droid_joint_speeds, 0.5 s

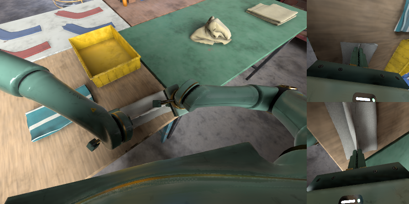R joints 53 44 -73 136 67 -110 12, 395 -129 826, 41 12 -90, 87 24 43, 3. L joints 101 12 -124 135 84 -105 90, 341 87 823, 41 11 -91, 88 23 42, 3. Torso joints 272. Base. Camera 158 -13 1289, 48 -10 -87, -20 -98 0

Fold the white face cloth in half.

[-0.03, 0.00, -0.01, -0.03, -0.06, 0.04, -0.03, 0.95, -0.03, -0.02, -0.03, -0.02, -0.03, -0.01, 0.02, 0.96, 0.000, 0.000, 0.000, 0.000]
